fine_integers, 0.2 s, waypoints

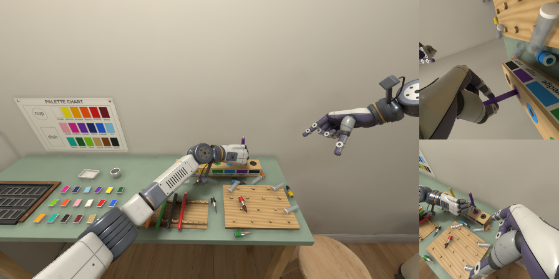R 587 -330 261, -26 56 -79, 95 31 -9, 72, tips 15 -12 123, 15 106 124, 6 44 74, -10 40 66, -21 39 60. L 724 -129 106, 84 -39 -38, 41 91 -3, 1, tips 16 -34 124, 16 -55 125, 7 -45 62, -10 -43 56, -22 -42 51. Base. Camera 139 1 558, 84 1 -55, 1 -100 0
58734,-33023,26064,-15153,-20221,-4184,7196,1515,-1231,12299,1537,10554,12377,609,4376,7410,-970,3991,6625,-2144,3905,5995,72417,-12906,10553,3943,19369,-3036,137,1617,-3387,12398,1615,-5526,12531,671,-4522,6240,-993,-4276,5600,-2194,-4199,5105,0,0,0

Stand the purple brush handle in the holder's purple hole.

58744,-33022,26054,-15153,-20220,-4182,7187,1492,-1200,12307,1544,10566,12407,599,4339,7472,-975,3991,6609,-2127,3907,5990,72318,-13008,8752,3940,19373,-3041,0,1755,-4451,12082,1786,-4466,12149,668,-4526,6233,-1004,-4300,5593,-2159,-4200,5095,-17,0,0
